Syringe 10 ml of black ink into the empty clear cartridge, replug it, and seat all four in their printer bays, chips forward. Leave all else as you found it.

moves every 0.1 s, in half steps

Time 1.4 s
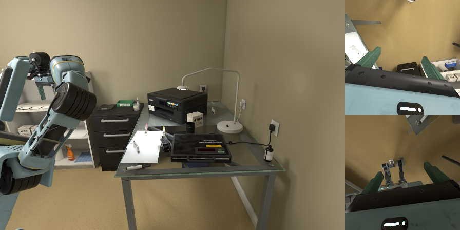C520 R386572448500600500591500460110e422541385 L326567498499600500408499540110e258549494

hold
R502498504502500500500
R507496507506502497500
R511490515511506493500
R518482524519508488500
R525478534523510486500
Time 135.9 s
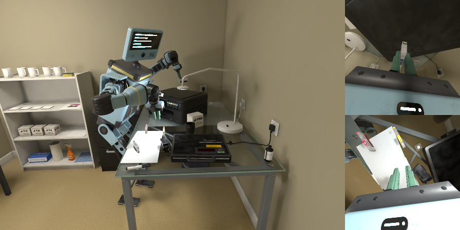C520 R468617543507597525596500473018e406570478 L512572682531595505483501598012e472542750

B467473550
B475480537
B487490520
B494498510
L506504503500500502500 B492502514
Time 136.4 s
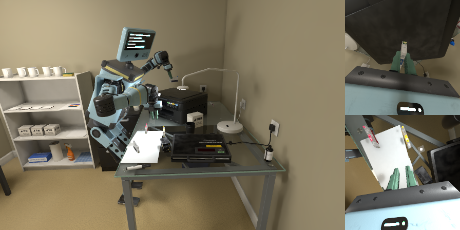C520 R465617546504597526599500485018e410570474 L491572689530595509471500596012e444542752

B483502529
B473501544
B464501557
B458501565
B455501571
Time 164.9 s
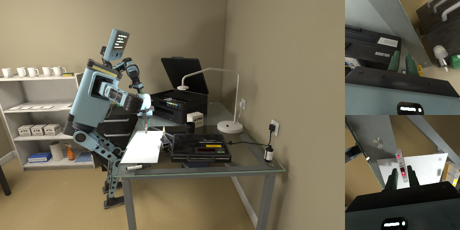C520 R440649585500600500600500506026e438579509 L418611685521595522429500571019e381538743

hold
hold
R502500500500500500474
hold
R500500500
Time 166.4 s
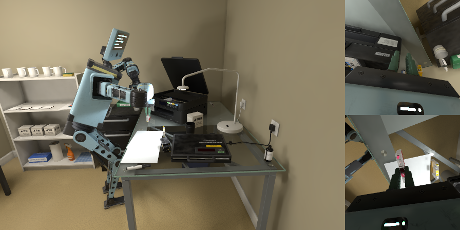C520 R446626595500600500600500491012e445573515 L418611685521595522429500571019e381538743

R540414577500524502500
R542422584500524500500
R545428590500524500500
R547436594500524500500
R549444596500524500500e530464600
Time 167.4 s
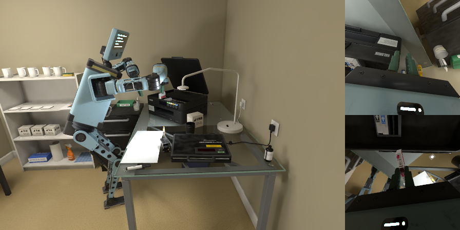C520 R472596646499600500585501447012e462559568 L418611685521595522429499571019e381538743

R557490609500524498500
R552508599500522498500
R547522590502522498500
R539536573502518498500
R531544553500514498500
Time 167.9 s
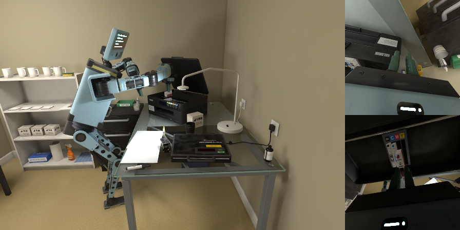C520 R483598668499600500574501433012e456558598 L418611685521595522429500571019e381538743

R519538532500508498500
R509522513
R504510502
R502506498
hold
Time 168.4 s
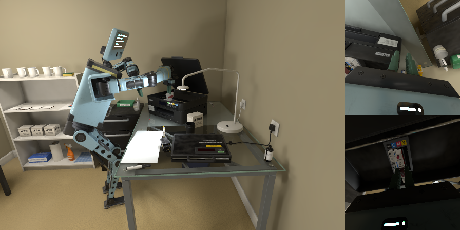C520 R486604673500600500572500430012e453560604 L418611685521595522429500571019e381538743

hold
hold
R502500500500502500500
hold
R500500500
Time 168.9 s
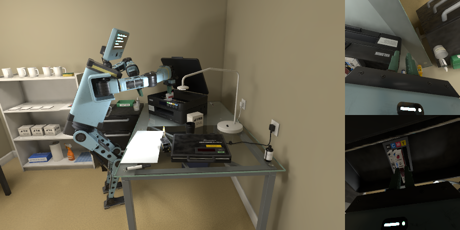C520 R486604673500600500571500430012e453560604 L418611685521595522429500571019e381538743

hold
hold
R499508494509500507500
R499518488518498516500e522516462
R503526488520500520500
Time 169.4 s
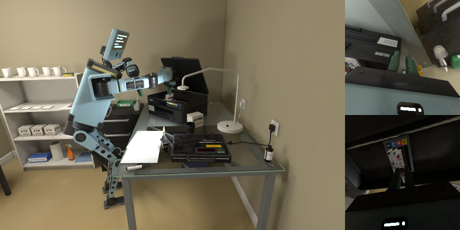C520 R486606671492599507571511431012e455562599 L418611685521595522429500571019e381538743

R501526494518500518500
R498524500511500513500
R498522502
R500518502
R502512502
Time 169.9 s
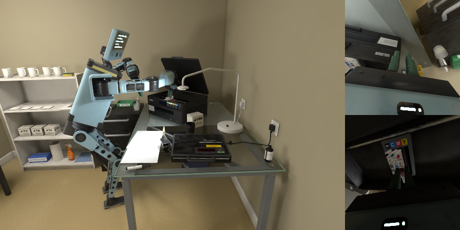C520 R486612671485598515570521432012e457567596 L418611685522595522429500571019e381538743

R506508499
R510508501498500498500
R506508503491500491500
R497506506484500483500
R491504507480500480500
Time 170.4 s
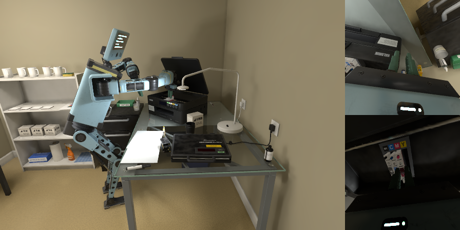C520 R487613672491599509571513431012e456566599 L418611685521595522429500571019e381538743

R490506505482500480500
R494504505489500487500
hold
R500500500
hold
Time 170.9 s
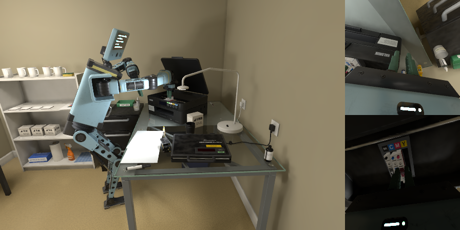C520 R485614673500600500571500430012e454565602 L418611685521595522429500571019e381538743

hold
R498508500
R498514500500500500510
R500512500500500500504
hold
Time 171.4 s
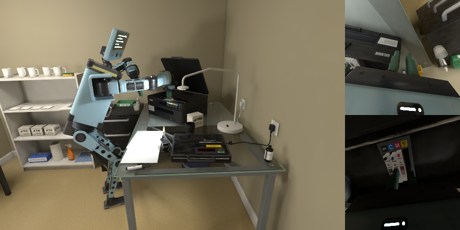C520 R485616673500600500572500430016e454566602 L418611685521595522429500571019e381538743

hold
hold
hold
R500498500500500500484
hold
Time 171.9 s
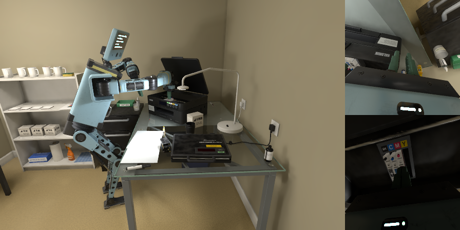C520 R485616673500600500572500430000e454566602 L418611685521595522429500571019e381538743

hold
hold
hold
R500506500
R500510500
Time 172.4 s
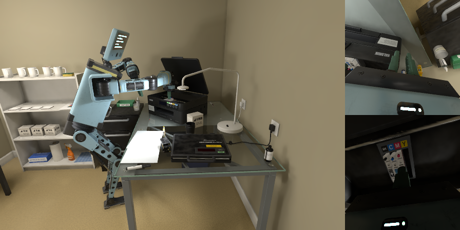C520 R485616673500600500572500430000e454566602 L418611685521595522429500571019e381538743

R500510498
hold
hold
hold
hold
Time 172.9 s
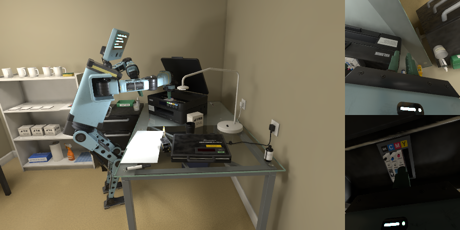C520 R485616673501600500572500430000e454566601 L418611685521595522429500571019e381538743

R500500498
R500488496498498502500
R500464480500494502500
R496446460500490500510e519470450
R495448426500484500508
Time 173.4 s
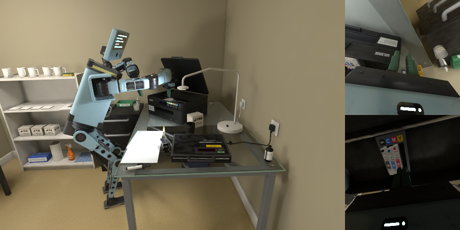C520 R484608667500600500575500434007e456563596 L418611685522595522429500571019e381538743

R493460402500480500509
R491478384500476500500
R490492376500474500510e519504370
R488508377500476502500e510508374
R488518377498476502505e498512374
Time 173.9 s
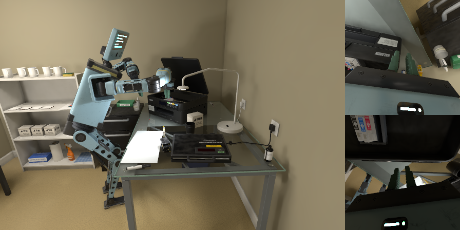C520 R482606636500600501588500452021e462562564 L418611685521595522429500571019e381538743

R488524377498474500500e488516377
R490526376500474500505e478516378
R490538378498476502500e471520384
R491540382498476502500
R489544385498474500500
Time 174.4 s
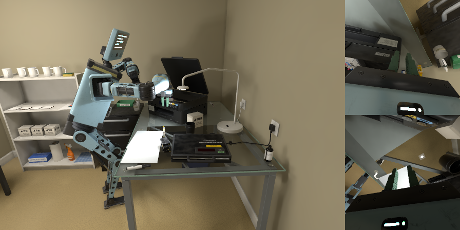C520 R479613606500600500596500471026e456567533 L418611685521595522429500571019e381538743

R489548387500474500500
R489556391500476500500
R492562396500476500500
R493568406498476500500
R492570420498478500500
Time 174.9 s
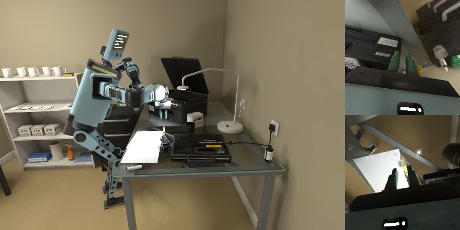C520 R476631576500600500600500497026e440571509 L418611685522595522429500571019e381538743

R495558444500484500500
R497536468500492500500
R499518486500496500500
R500506496
hold
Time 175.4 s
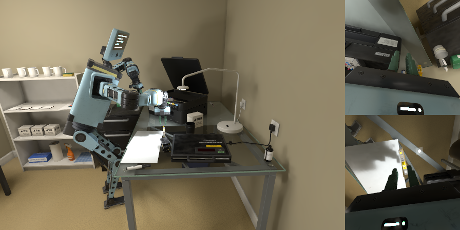C520 R475638570500600500600500503026e435572504 L418611685521595522429500571019e381538743

hold
hold
R502508500
R504518500500498500500
R504532500500496500500e507502507
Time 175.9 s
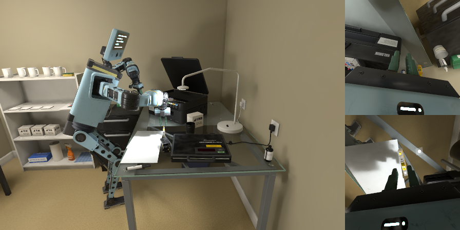C520 R476640570500600500600500503026e435573504 L418611685521595522429500571019e381538743

R504540500
R504536500500498500500
R500532500
R500524500
R500516500
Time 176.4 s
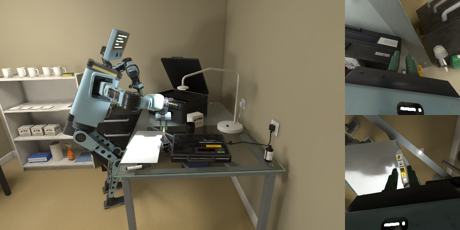C520 R476649570500600500600500505026e436575506 L418611685521595522429500571019e381538743

hold
hold
R500500500500500500474
hold
hold
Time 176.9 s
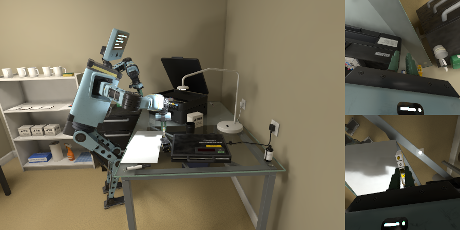C520 R476650570500600500600500505012e436575506 L418611685521595522429500571019e381538743

hold
hold
hold
R500490500
R500474504500502500500
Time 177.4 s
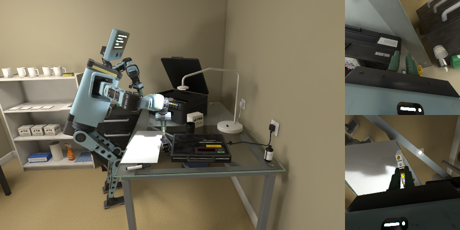C520 R476648570500600500600500505012e436575506 L418611685521595522429500571019e381538743

R501448514500506500500
R505424528500512500500
R507408548500518500500
R506404566500522500500
R508408580500522500500e550478557
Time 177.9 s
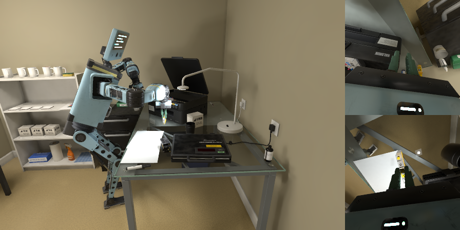C520 R477629579500600500600500492012e441571510 L418611685521595522429500571019e381538743

R511414589500524502500e555474571
R511422597500524502500e556476583
R512428603500524500500e553476589
R512436607500524500500
R513442611500524500500
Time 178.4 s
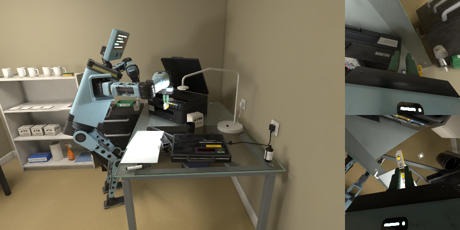C520 R481606608499600500595500468012e456565533 L418611685521595522429500571019e381538743

R513450613500524500500
R513454615500524498500
R514462619500524500500e515472615
R514470619502524500500e508472622
R516478623502524500500e498480627
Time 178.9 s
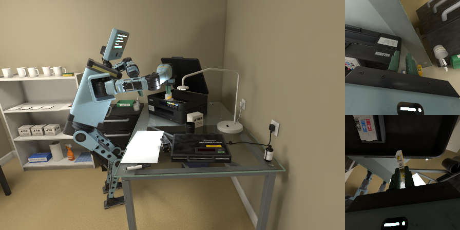C520 R485596640499600500585501448012e462558564 L418611685521595522429499571019e381538743

R514490623500524498500e486486628
R514508619500524498500e476490625
R513524609502522498500
R510540585500518500500
R510542559500514500500
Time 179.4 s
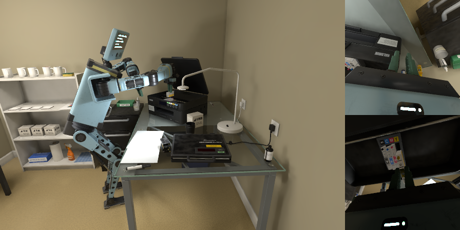C520 R488599666499600499574500433012e456557597 L418611685521595522429500571019e381538743

R507534529
R503518510502502498500
R502506500
R502504498
hold
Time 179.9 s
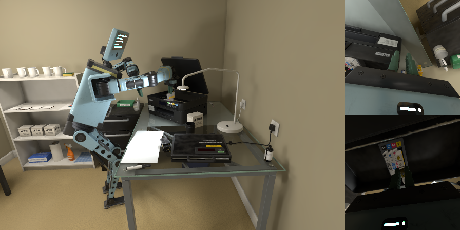C520 R489604670500600500572500430012e454559601 L418611685521595522429500571019e381538743

R500502500
hold
hold
hold
R501508494509500509500
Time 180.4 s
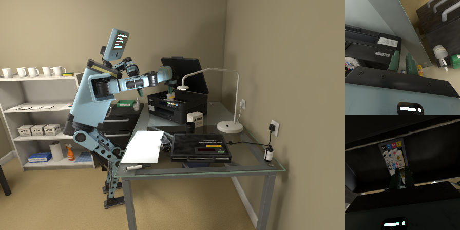C520 R488604670499600501572501431012e454559601 L418611685521595522429500571019e381538743

R503516490516502517500
R505524489518502520500
R502526496518500518500
R500528500513500513500
R498524500
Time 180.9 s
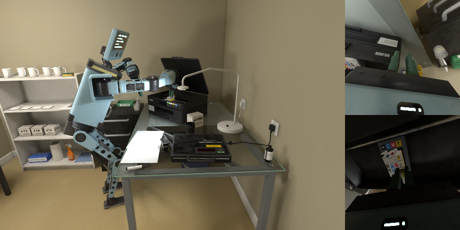C520 R489611668485598515570521431012e457566595 L418611685521595522429500571019e381538743

R498516502
R500512502
R508506501
R510506501498500498500
R504506504491500491500
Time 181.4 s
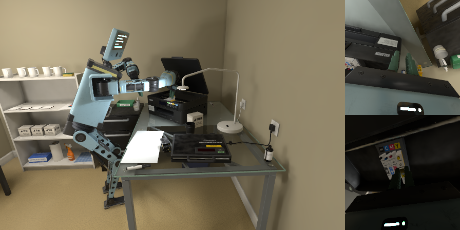C520 R490613669486598514570520431012e457567596 L418611685521595522429500571019e381538743

R497504506484498483500
R492504505480500480500
R490508505480500482500
R494504505489500487500
R496500502
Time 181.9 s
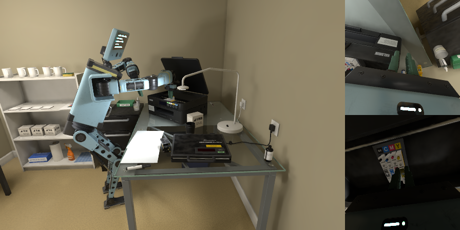C520 R489614670500600500572500430012e455565600 L418611685521595522429500571019e381538743

R500500498
hold
hold
hold
R500508500
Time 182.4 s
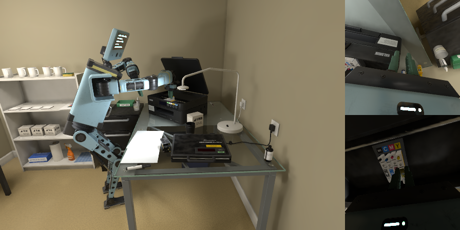C520 R489614670500600500572500430012e455565600 L418611685521595522429500571019e381538743

R498514500500500500510e502500502
R498512500500500500504
R500502500500500500500
hold
R500498500
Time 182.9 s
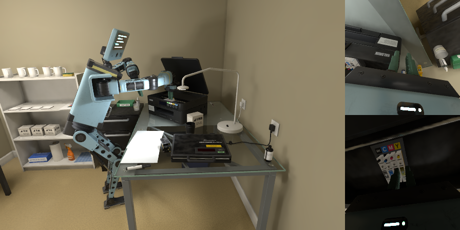C520 R488616670500600500572500430016e455566600 L418611685522595522429500571019e381538743

R500498500500500500484
hold
hold
hold
R500502500
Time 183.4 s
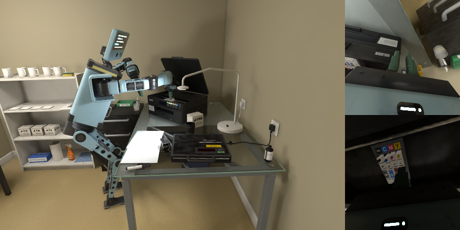C520 R488616670500600500572500430000e455565600 L418611685521595522429500571019e381538743

R500506500
R500510500
R500510500
hold
hold
